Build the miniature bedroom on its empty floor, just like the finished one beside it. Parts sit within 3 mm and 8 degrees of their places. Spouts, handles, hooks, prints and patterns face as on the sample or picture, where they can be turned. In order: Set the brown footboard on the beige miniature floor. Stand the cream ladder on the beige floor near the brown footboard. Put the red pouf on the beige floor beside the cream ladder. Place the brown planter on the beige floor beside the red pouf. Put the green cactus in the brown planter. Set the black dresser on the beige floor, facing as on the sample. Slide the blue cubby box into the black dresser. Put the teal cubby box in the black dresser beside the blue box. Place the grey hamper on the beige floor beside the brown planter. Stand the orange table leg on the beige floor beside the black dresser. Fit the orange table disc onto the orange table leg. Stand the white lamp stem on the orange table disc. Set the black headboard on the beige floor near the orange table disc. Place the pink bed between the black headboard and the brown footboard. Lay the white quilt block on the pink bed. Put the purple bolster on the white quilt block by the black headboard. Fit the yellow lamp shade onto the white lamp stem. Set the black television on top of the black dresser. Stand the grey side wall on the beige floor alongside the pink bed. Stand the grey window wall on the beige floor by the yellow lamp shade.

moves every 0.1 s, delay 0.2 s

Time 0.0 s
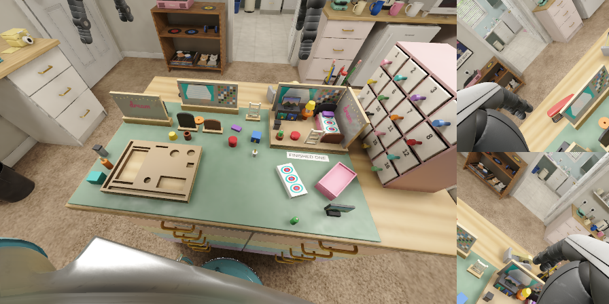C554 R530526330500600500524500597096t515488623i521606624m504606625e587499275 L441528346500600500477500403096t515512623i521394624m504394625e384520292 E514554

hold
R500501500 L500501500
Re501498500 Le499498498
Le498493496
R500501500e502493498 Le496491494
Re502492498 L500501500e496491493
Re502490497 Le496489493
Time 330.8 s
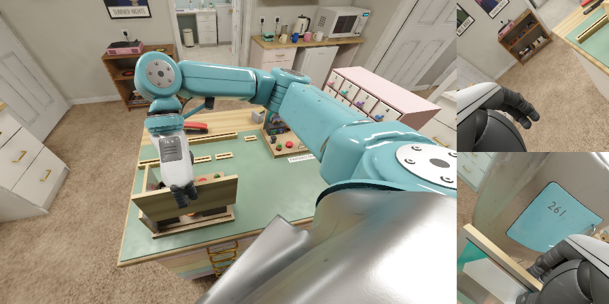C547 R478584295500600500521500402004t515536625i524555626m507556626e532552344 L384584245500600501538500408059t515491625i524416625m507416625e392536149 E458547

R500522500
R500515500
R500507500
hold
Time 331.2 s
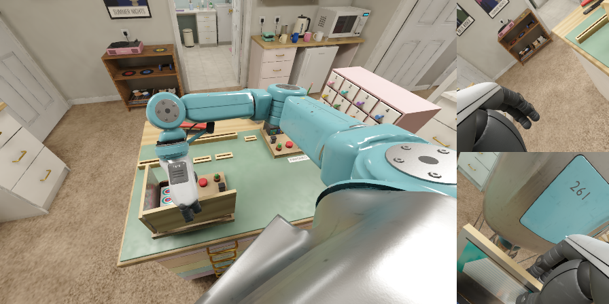C547 R478596294500600500522500403004t515536625i524555626m507556626e533557343 L384584245500600501538500408059t515491625i524416625m507416625e392536149 E458547

hold
R498500500500501500500
R495501501500502500500
R494502501500503499500
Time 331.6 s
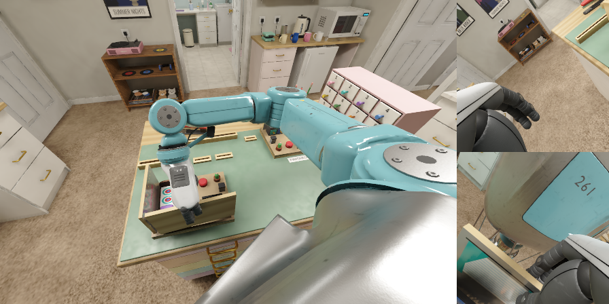C547 R478597294500600501522501402004t515536625i524555626m507556626e533557343 L384584245500600501538500408059t515491625i524416625m507416625e392536149 E458547

R494502501499503499500
R496502501499503499500
R498502501500502500500
hold
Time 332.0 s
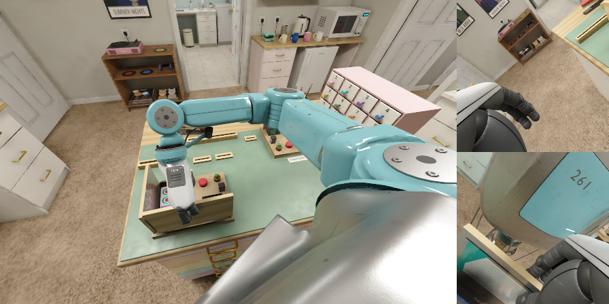C547 R476598295501600500518499402004t515536625i524555626m507556626e532558343 L384584245500600501538500408059t515491625i524416625m507416625e392536149 E458547

hold
R500500500
hold
Rt502514495i497491496
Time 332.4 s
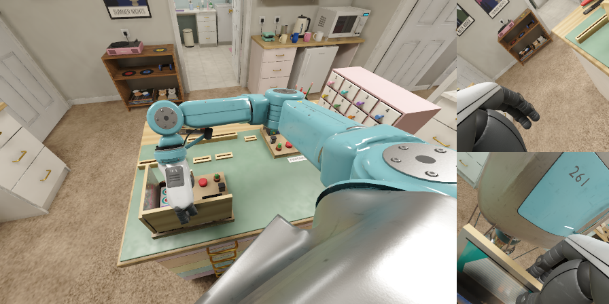C547 R475598295501600500517500401004t515536625i524555626m507556626e532558343 L384584245500600501538500408059t515491625i524416625m507416625e392536149 E458547

R500500500
R500501500
hold
R500501500
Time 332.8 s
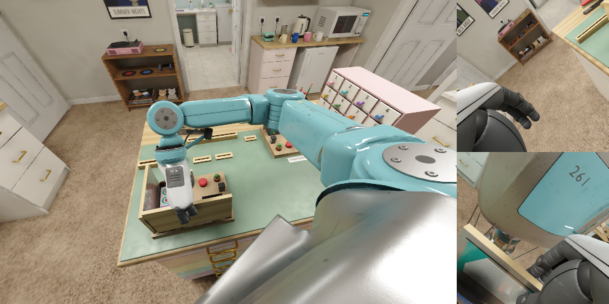C547 R475599295501600500517500401004t515536625i523555626m507556625e532558343 L384584245500600501538500408059t515491625i524416625m507416625e392536149 E458547

R500502500
R500502500
R500502500
R500502500
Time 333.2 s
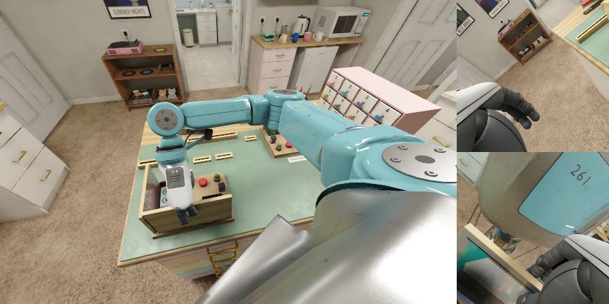C547 R475600295501600500517500401004t515536625i523555626m507556625e532559343 L384584245500600501538500408059t515491625i524416625m507416625e392536149 E458547

R500502500
R500502500
hold
hold
